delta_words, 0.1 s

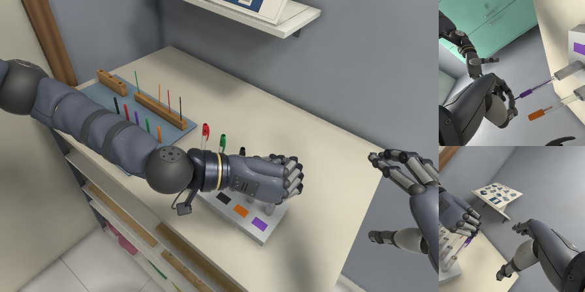R 258 312 209, -5 68 73, -5 -73 68, 96, tips 15 -12 123, 21 106 124, 4 106 125, -13 107 122, -28 104 102. L 159 361 302, 71 15 68, -69 0 72, 0, tips 17 -38 106, 19 -52 108, 6 -43 69, -10 -41 62, -21 -40 56. Base. Camera 553, 6 72 69, 100 -8 0

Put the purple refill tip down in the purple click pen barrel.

R right 0t500500500i500500500r500500500l500500500 L right 1 down 6 away 1t500499500i500501499m500500500r500501501l500500500 B500500500
